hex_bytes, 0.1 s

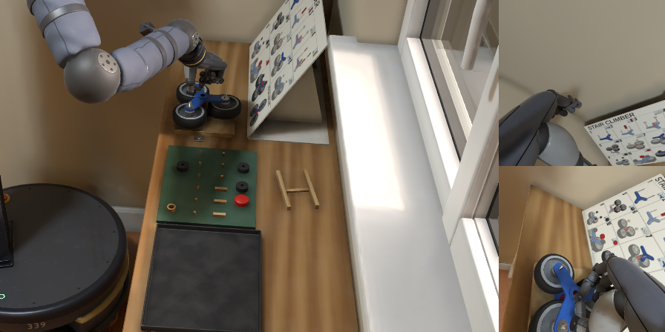R -39 971 1469, 0 100 0, 51 0 86, 4, tips 18 32 107, 18 59 108, 7 44 67, -10 41 60, -22 41 54. L 102 503 1655, 0 100 0, -97 0 -24, 96, tips 15 12 123, 21 -106 124, 4 -106 125, -13 -107 122, -28 -104 102. Camera 1815, 5 63 78, 100 -8 0

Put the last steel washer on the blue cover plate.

88D89F7DF80080279FFEF800800800800800800800800800800800800800800800800800800800800800000800800800800800800800800800800800800800800800
